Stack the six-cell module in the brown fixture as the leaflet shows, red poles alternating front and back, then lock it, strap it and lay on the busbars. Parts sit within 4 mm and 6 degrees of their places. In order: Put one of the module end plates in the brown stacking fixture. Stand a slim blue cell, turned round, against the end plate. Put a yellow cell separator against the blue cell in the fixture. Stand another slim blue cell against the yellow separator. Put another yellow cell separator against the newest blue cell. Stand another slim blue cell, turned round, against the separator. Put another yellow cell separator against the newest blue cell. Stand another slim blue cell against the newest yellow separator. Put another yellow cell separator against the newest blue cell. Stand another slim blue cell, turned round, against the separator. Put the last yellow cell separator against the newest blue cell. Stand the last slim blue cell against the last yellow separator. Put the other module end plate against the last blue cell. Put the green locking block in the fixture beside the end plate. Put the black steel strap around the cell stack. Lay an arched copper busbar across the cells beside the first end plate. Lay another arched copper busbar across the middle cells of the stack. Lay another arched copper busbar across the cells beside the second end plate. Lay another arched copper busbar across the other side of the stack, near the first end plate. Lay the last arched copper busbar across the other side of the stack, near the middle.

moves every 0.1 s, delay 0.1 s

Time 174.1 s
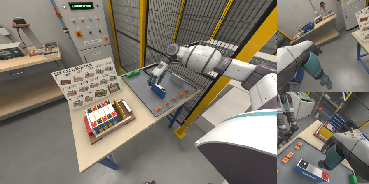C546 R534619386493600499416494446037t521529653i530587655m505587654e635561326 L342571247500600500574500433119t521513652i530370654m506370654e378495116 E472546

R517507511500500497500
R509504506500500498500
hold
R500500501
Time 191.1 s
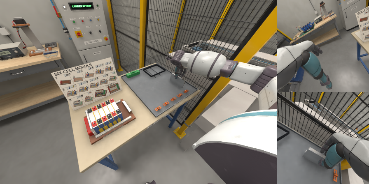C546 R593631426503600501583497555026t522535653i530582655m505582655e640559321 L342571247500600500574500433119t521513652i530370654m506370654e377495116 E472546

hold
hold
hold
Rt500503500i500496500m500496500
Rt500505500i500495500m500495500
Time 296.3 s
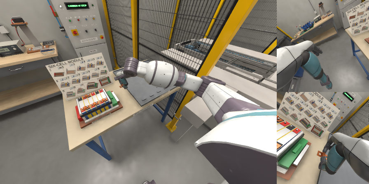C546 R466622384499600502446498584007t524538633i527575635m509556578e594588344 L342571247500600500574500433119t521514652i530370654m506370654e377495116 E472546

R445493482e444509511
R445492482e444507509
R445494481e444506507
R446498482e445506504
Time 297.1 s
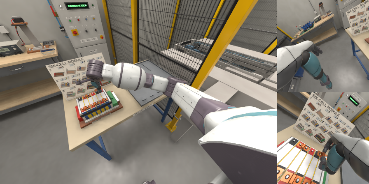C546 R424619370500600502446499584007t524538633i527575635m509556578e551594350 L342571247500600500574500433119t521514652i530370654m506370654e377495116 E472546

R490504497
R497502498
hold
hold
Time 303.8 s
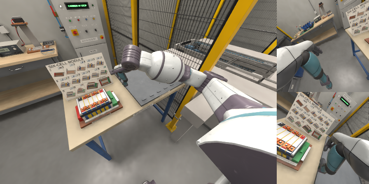C546 R472601370501600504447497585019t524531633i525586635m509555593e596582345 L342571247500600500574500433119t521514652i530370654m506370654e377495116 E472546

done
